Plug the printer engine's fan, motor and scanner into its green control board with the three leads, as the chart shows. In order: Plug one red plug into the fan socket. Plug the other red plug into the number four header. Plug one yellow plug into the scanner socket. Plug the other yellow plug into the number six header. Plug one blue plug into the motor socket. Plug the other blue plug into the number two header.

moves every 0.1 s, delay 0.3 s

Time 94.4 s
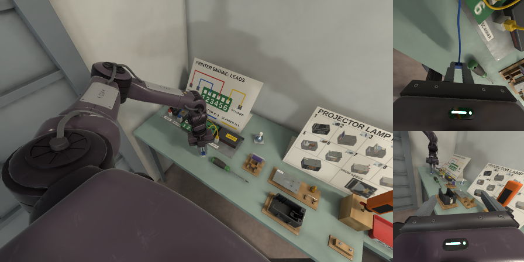C552 R625644247463507593588469537110e608571157 L511675357516598485598486510017e444564342 E540552

L489495522516507498500
L489495523516507498500
L489495523516508497500
L489495523516508497500
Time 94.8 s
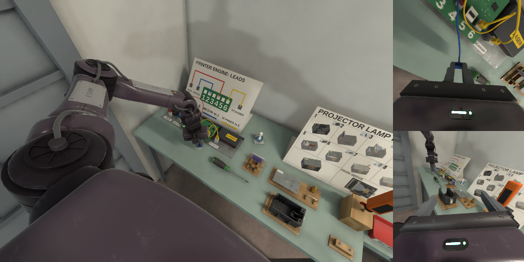C552 R625644247463507593588469537110e609571157 L506673367519598508598482495017e436562340 E540552

L489495523517507497500
L489494522517507497500
L489494522516507497500
L490494522516507496500
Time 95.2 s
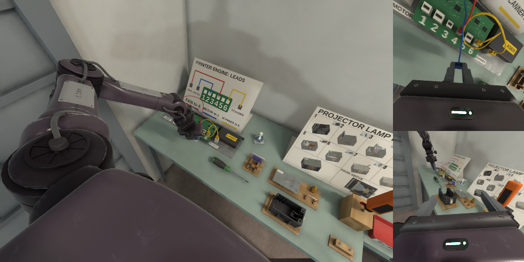C552 R625644247463507593588469537110e609571157 L502671378524592529596482479017e429560336 E540552

L490493523516507496500
L490493523516508497500
L490493522517508497500
L490493521517507497500
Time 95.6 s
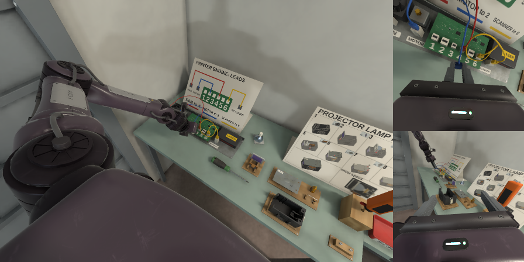C552 R625644247463507593588469537110e609571157 L497669388532582548592484465017e423560333 E540552

L492495521516507497500
L495498520515507497500
L500503518514506497500e516512508
L504506515512505498500
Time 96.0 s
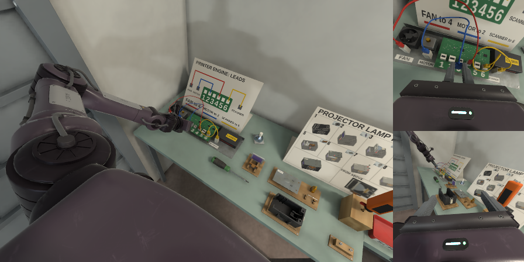C552 R625644248463507593588469537110e609571157 L494666398541567562587492451017e421561332 E540552

L506506511509504498500
L503505506506502499500
L501502502
hold
